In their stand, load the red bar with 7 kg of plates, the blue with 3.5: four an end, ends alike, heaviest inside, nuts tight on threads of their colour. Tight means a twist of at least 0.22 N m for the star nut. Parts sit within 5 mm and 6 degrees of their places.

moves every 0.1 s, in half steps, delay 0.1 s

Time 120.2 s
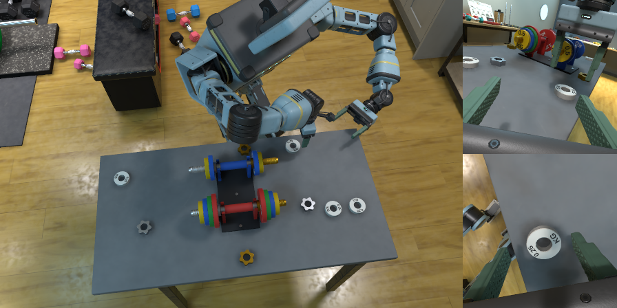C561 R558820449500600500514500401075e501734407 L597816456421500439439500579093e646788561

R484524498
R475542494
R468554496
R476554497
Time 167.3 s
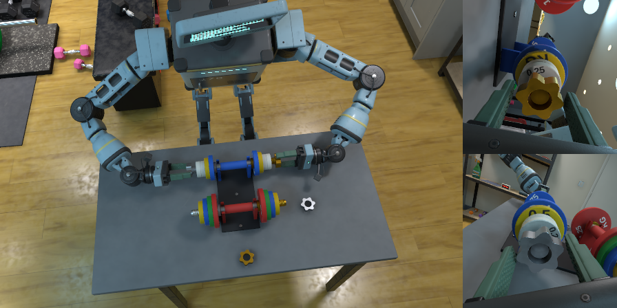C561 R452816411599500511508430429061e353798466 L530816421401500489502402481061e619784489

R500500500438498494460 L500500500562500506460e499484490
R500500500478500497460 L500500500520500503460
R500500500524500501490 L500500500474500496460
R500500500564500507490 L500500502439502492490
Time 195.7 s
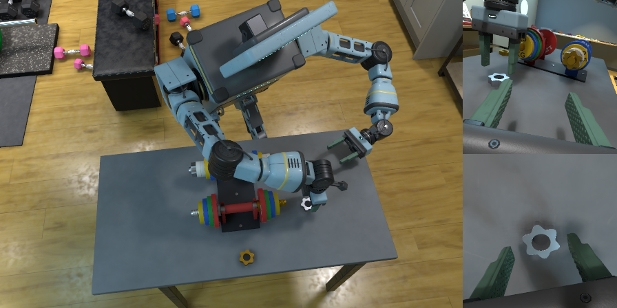C561 R561829385500600500514500401066e486756388 L585816426412500452452506588066e635794526

R498534500
R500524500
R500514500
hold
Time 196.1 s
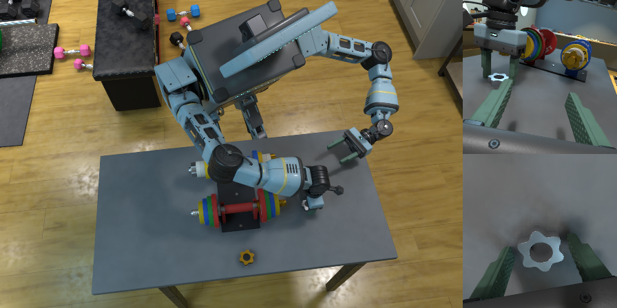C561 R560837385500600500515500401066e486761388 L585816426412500452452506588066e635794526

hold
R500498500498500500460
R500498500500500500460
R500500500500500500460
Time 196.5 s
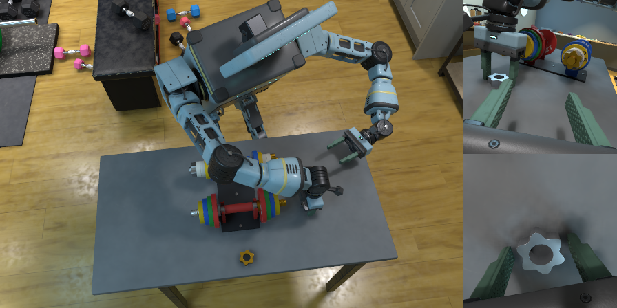C561 R560837385500600500514500401062e486761388 L585816426412500452452506588066e635794526

R500500500500500500460
R500502500500500500490
R500502500500500500490
R500502500500500500490
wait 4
R500498500 L501502492505498495500
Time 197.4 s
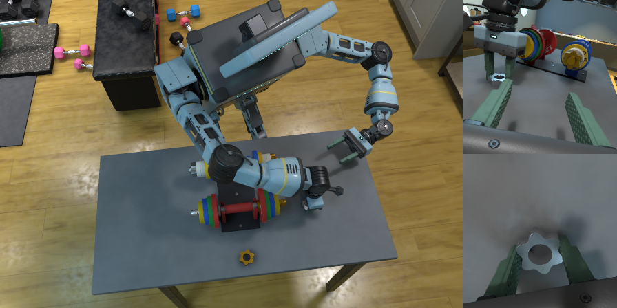C561 R560837384500600500514500401045e487761388 L585816426412500452452506588066e635794526

R500494500 L502502482510498489500
R500484500 L504502472514496484500
R500476500 L505504466519494478500
R498470500 L505504462522492475500
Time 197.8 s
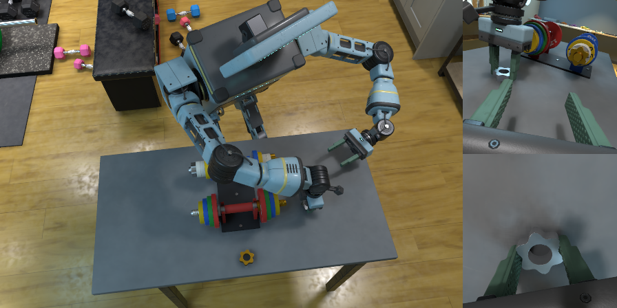C561 R560836385500600500514500401045e486760388 L586816422413510451451504587066e636792524

R494466499 L505504460522492473500
R490460499 L508504459522492473500
R488460498 L508504459522492473500
R486460498 L507504461524492473500e505454450
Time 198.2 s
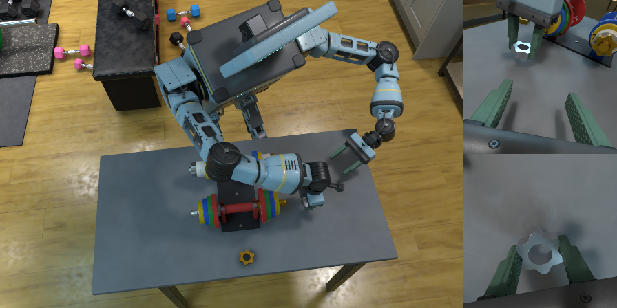C561 R559828384500600500514500401045e484756387 L587817414421535450447500585066e638785517

R484460498 L507504461524492473500
R482458498 L509502461522492473500
R480458497 L509504461522492473500
R480458497e480470497 L509502461524492471500
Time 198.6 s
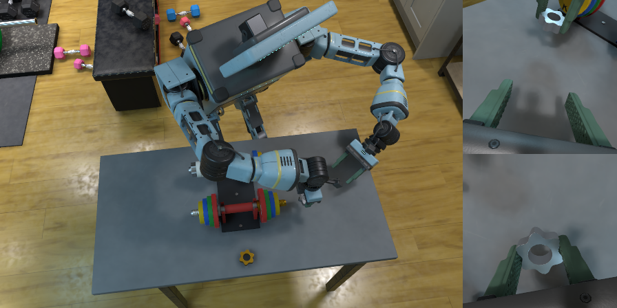C561 R555818384500600500515500401045e479749386 L588818404435561455441496581066e638774502

R482458498 L509502463524492471500
R482458498 L511502463524492473500
R482458500 L511502463524492473500
R480458497 L509500463522494473500
